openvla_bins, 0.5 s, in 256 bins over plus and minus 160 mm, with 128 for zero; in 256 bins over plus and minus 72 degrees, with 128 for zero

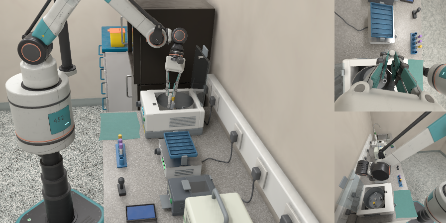R 16 -89 1524, -15 99 8, -99 -14 -3, 16. Camera 1863, 4 -86 -51

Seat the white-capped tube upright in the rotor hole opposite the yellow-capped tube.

151 110 203 108 120 112 25
